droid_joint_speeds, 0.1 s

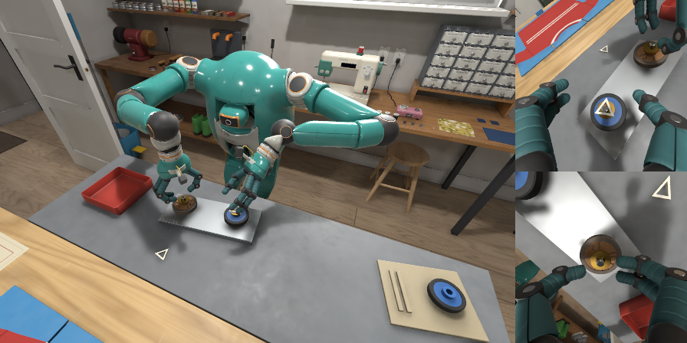R joints 102 29 -61 74 85 -101 99, 533 -1 88, -1 0 -100, 83 -56 0, 38, tips 0 -28 130, 12 27 131, -12 27 131. L joints 65 79 -43 131 -125 53 -68, 518 157 119, 66 -41 -63, -70 -65 -31, 93, tips 0 56 145, 12 -54 146, -12 -54 146. Torso joints 446. Base. Camera 945 386 617, -72 -26 -64, -34 94 1

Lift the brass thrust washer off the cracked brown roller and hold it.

[0.00, 0.00, 0.00, 0.00, 0.00, 0.00, 0.00, 0.70, 0.000, 0.000, 0.000, 0.000, 0.000, 0.000, 0.000, 0.000, 0.000, 0.00, 0.00, 0.00, 0.00, 0.00, 0.00, 0.00, 0.26, 0.000, 0.000, 0.000, 0.000, 0.000, 0.000, 0.000, 0.000, 0.000, 0.000, 0.000, 0.000, 0.00]
